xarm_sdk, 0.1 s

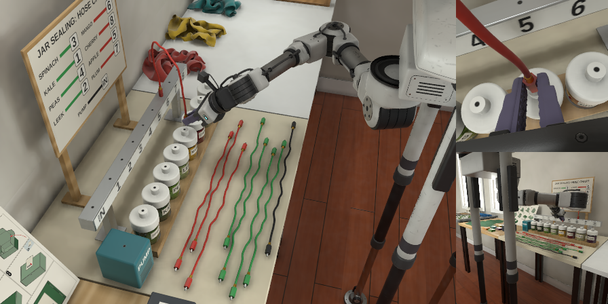R 782 -44 976, 74 -6 -67, -9 -100 -1, 13. Base. Camera 382 1006 1896, 19 -70 -69, -97 -26 0
arm.set_servo_cartesian([781.9, -43.8, 976.0, -179.3, -48.3, -5.6])
arm.set_gripper_position(103)
base.move(0.0, 0.0, 0.0)

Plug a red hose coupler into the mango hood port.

arm.set_servo_cartesian([789.1, -43.9, 972.9, -179.8, -48.9, -5.2])
arm.set_gripper_position(1)
